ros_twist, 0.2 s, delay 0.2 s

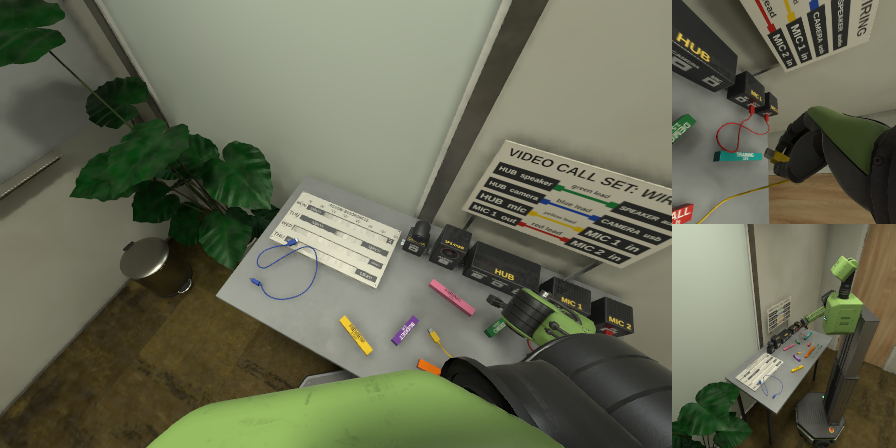R 150 -516 181, -51 -26 -82, 32 -94 11, 12, tips 15 33 124, 23 60 125, 7 60 125, -10 43 56. Base. Head -9 57. Camera 119 -11 845, 53 -8 -84, -15 -99 0

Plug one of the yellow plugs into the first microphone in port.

twist: {linear: {x: -0.033, y: -0.058, z: -0.062}, angular: {x: -0.23, y: -0.29, z: -0.59}}
gripper: {position: 0.000}
thumb: {thumb_x: 0.000, thumb_y: 0.000, thumb_z: 0.000}
index: {index_x: 0.000, index_y: 0.000, index_z: 0.000}
middle: {middle_x: 0.000, middle_y: 0.000, middle_z: 0.000}
ring: {ring_x: 0.000, ring_y: 0.000, ring_z: 0.000}
cmd_vel: {linear: {x: 0.000, y: 0.000}, angular: {z: 0.00}}
head: {pan: 0.00, tilt: 0.00}
